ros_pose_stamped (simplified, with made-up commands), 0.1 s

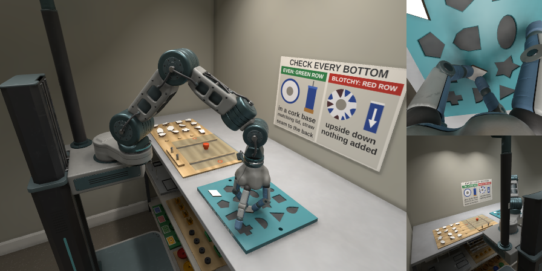R 430 -425 34, 0 0 -100, 58 -81 0, 11, tips 0 -15 157, 112 0 148, 0 15 157, -111 0 149. Base. Camera 25 -924 558, 39 83 -40, 90 -43 -1
pose: {position: {x: 0.4297, y: -0.4249, z: 0.0335}, orientation: {x: -0.952, y: -0.307, z: 0.000, w: 0.000}}
gripper: {position: 0.0109}
thumb: {thumb_x: 0.0000, thumb_y: -0.0150, thumb_z: 0.1569}
index: {index_x: 0.1122, index_y: 0.0000, index_z: 0.1476}
middle: {middle_x: 0.0000, middle_y: 0.0149, middle_z: 0.1567}
ring: {ring_x: -0.1107, ring_y: 0.0000, ring_z: 0.1486}
base: {forward: 0.0000, left: 0.0000, turn_left: 0.000}

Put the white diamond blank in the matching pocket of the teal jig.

pose: {position: {x: 0.4297, y: -0.4250, z: 0.0336}, orientation: {x: -0.952, y: -0.307, z: 0.000, w: 0.000}}
gripper: {position: 0.0201}
thumb: {thumb_x: 0.0000, thumb_y: -0.0192, thumb_z: 0.1575}
index: {index_x: 0.1226, index_y: 0.0000, index_z: 0.1388}
middle: {middle_x: 0.0000, middle_y: 0.0194, middle_z: 0.1576}
ring: {ring_x: -0.1223, ring_y: 0.0000, ring_z: 0.1392}
